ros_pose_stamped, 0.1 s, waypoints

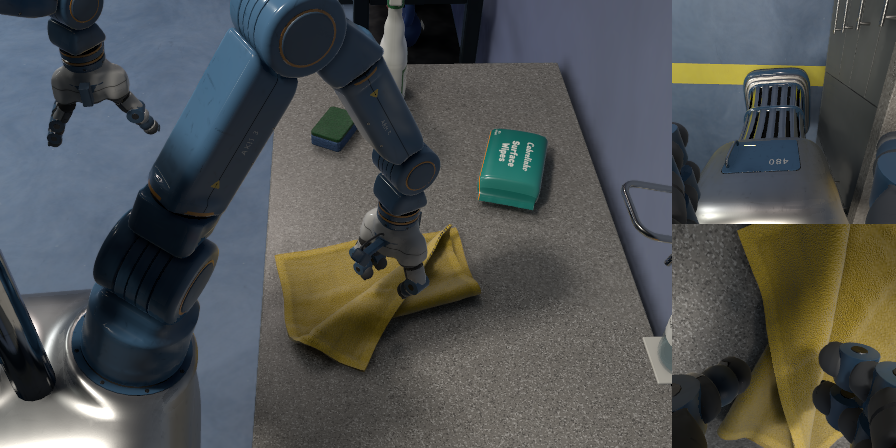R 163 -482 106, -4 7 -100, 77 63 2, 41, tips 0 -33 116, 15 31 117, -16 31 117. L 373 -64 261, 0 0 -100, 0 -100 0, 115, tips 0 72 116, 15 -71 117, -15 -71 117. Camera -643 -330 1036, 70 -6 -71, -10 -100 -1
right_pose: {position: {x: 0.1632, y: -0.4822, z: 0.1059}, orientation: {x: -0.427, y: -0.903, z: -0.024, w: 0.032}}
right_gripper: {position: 0.0413}
right_thumb: {thumb_x: 0.0000, thumb_y: -0.0329, thumb_z: 0.1159}
right_index: {index_x: 0.0154, index_y: 0.0311, index_z: 0.1174}
right_middle: {middle_x: -0.0156, middle_y: 0.0309, middle_z: 0.1174}
left_pose: {position: {x: 0.3732, y: -0.0643, z: 0.2606}, orientation: {x: -1.000, y: 0.000, z: 0.001, w: 0.000}}
left_gripper: {position: 0.1146}
left_thumb: {thumb_x: 0.0000, thumb_y: 0.0720, thumb_z: 0.1156}
left_index: {index_x: 0.0152, index_y: -0.0706, index_z: 0.1173}
left_middle: {middle_x: -0.0152, middle_y: -0.0706, middle_z: 0.1173}

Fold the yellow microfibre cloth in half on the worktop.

right_pose: {position: {x: 0.1125, y: -0.4461, z: 0.0909}, orientation: {x: -0.323, y: -0.945, z: -0.053, w: -0.009}}
right_gripper: {position: 0.0412}
right_thumb: {thumb_x: 0.0000, thumb_y: -0.0321, thumb_z: 0.1163}
right_index: {index_x: 0.0153, index_y: 0.0307, index_z: 0.1177}
right_middle: {middle_x: -0.0156, middle_y: 0.0311, middle_z: 0.1173}
left_pose: {position: {x: 0.3732, y: -0.0643, z: 0.2603}, orientation: {x: -1.000, y: 0.000, z: 0.000, w: 0.000}}
